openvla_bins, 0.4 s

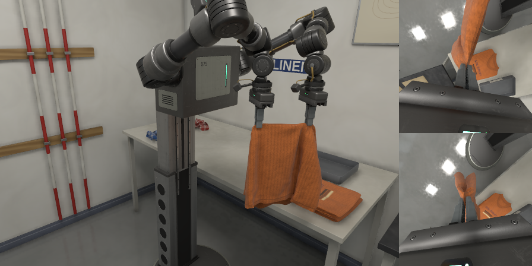R 213 -32 995, -1 95 32, -17 -32 93, 5. L 409 -42 1029, -1 94 33, -17 -33 93, 3. Base. Camera 736, 1 -95 -32

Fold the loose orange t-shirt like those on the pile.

128 128 128 128 128 128 10 128 128 128 128 128 128 6 139 128 134
